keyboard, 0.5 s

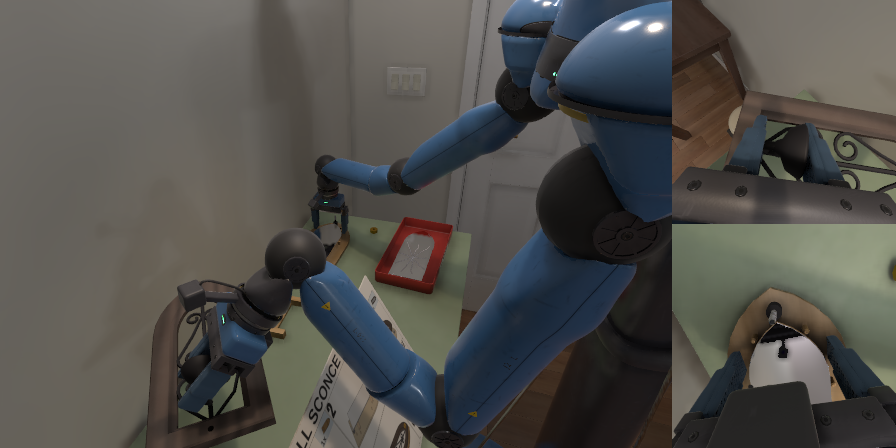R -47 729 1166, 1 100 0, 93 0 -36, 94. L -207 450 336, -65 71 -27, -34 5 94, 39. Base. Camera 766, -2 53 85, 100 4 0

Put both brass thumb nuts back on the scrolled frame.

R> r49 w1 L> x10
